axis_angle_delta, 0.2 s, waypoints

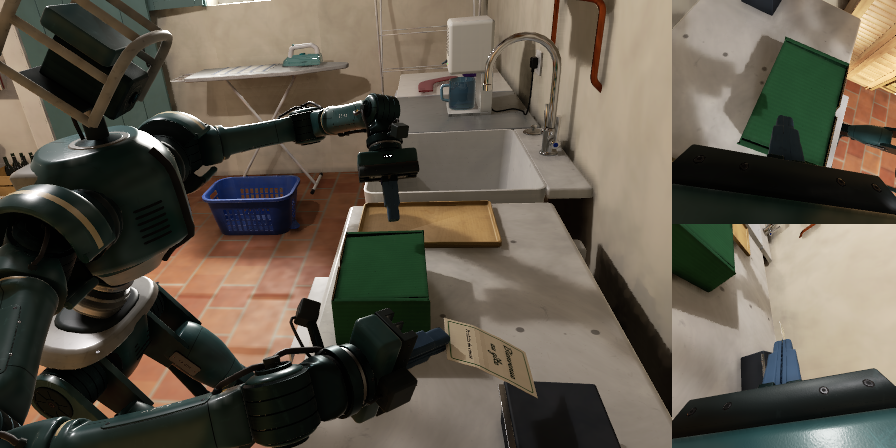R 604 -301 165, 67 71 -21, 30 -1 95, 0. L 531 76 148, 12 -60 -79, -98 -21 1, 0. Base. Camera 599 -767 554, -19 88 -44, 98 16 -9

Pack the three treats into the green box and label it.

right position: -2.4 4.3 0.9; rotation: -0.09 0.99 0.12 4.2; gripper: 0.0
left position: 0.0 0.0 0.0; gripper: 0.0
